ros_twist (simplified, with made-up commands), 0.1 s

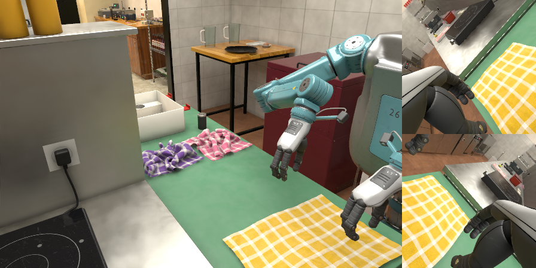R 457 -121 148, 0 0 -100, 99 16 0, 44, tips 15 17 124, 21 76 125, 4 76 126. L 486 108 148, 0 0 -100, -99 15 0, 44, tips 15 -17 124, 21 -76 125, 4 -76 125. Base. Camera 1006 357 601, -46 -78 -44, -85 52 -3

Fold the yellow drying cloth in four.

right_twist: {linear: {x: 0.065, y: 0.018, z: -0.064}, angular: {x: 0.00, y: 0.01, z: -0.43}}
right_gripper: {position: 0.044}
right_thumb: {thumb_x: 0.000, thumb_y: 0.000, thumb_z: 0.000}
right_index: {index_x: 0.000, index_y: 0.000, index_z: 0.000}
right_middle: {middle_x: 0.000, middle_y: 0.000, middle_z: 0.000}
left_twist: {linear: {x: -0.018, y: 0.004, z: -0.062}, angular: {x: -0.02, y: -0.01, z: 0.45}}
left_gripper: {position: 0.044}
left_thumb: {thumb_x: 0.000, thumb_y: 0.000, thumb_z: 0.000}
left_index: {index_x: 0.000, index_y: 0.000, index_z: 0.000}
left_middle: {middle_x: 0.000, middle_y: 0.000, middle_z: 0.000}
cmd_vel: {linear: {x: 0.000, y: 0.000}, angular: {z: 0.00}}
